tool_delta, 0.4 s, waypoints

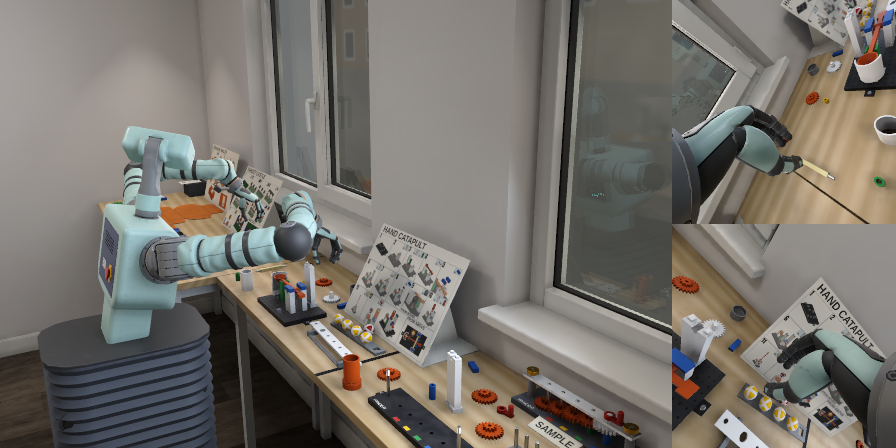R -51 615 1795, -5 100 2, 88 4 47, 32, tips 13 17 104, 17 61 105, 3 62 105. L -320 598 2224, 0 100 0, -100 0 5, 25, tips 13 -21 105, 18 -58 105, 4 -58 105. Base. Camera 816, -1 27 96, 100 3 0

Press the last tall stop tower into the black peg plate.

R355496489500500508499t500500500i500500500m500500500 L500500500500500500499t500500500m500500500
